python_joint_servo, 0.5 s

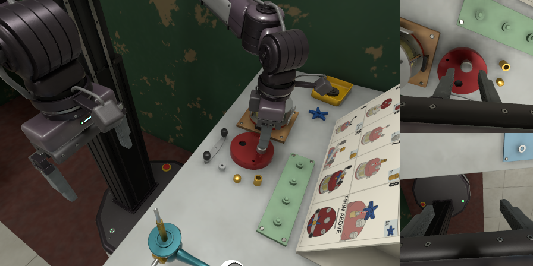R joints -49 -8 9 133 -14 -83 2, 209 -243 177, 0 0 -100, 0 -100 0, 110. L joints 0 2 -27 83 -12 -82 55, 394 54 76, 0 0 -100, 27 -96 0, 39. Torso joints 916. Base. Camera 485 -369 489, -39 60 -70, 86 51 -3
right.servo_j([-0.858, -0.141, 0.156, 2.325, -0.238, -1.454, 0.027])
right.gripper.move(0.110)
left.servo_j([-0.007, 0.039, -0.478, 1.453, -0.202, -1.426, 0.957])
left.gripper.move(0.039)
torso.move(0.916)
base.move(0.000, 0.000, 0.000)

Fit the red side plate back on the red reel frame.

left.servo_j([0.022, 0.040, -0.501, 1.338, -0.187, -1.335, 0.951])
